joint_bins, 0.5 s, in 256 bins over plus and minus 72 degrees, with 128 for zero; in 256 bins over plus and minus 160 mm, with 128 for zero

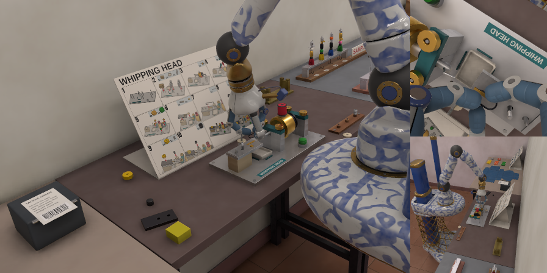R joints -6 18 17 129 -28 44 -45, 383 65 83, 1 -25 -97, 1 97 -25, 10, tips 0 -6 131, 15 7 132, -15 7 132. Torso joints 501. Base. Camera -265 811 581, 67 -59 -45, -69 -71 -9

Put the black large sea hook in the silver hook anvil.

126 131 127 128 125 126 131 0 128 128 128 128 128 128 128 128 128 128 128 128 128
